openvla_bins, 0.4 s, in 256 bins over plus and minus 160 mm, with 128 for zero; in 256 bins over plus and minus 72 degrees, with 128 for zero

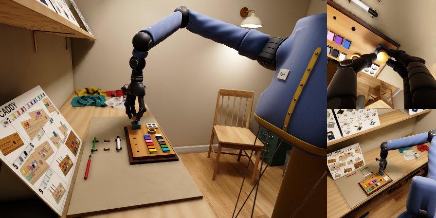R -144 33 968, -8 95 29, -67 -26 69, 25, tips 0 -24 176, 15 24 178, -15 24 178. Base. Camera 1237, 8 -95 -30

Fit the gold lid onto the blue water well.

128 132 130 128 127 128 18 128 128 128 128 128 128 128 128 128 128 128 128
